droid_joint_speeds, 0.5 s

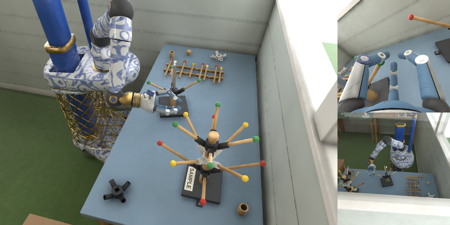R joints 46 47 -28 112 113 91 -4, 462 -386 169, 99 5 -14, -9 -58 -81, 22, tips 0 -19 146, 17 9 147, -17 10 147. Torso joints 457. Base. Camera 469 -1070 819, -4 70 -71, 100 7 1

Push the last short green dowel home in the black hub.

[-0.02, 0.03, 0.03, 0.09, -0.01, 0.05, -0.13, 0.85, 0.000, 0.000, 0.000, 0.000, 0.000, 0.000, 0.000, 0.000, 0.000, 0.000, 0.000, 0.000, -0.002]
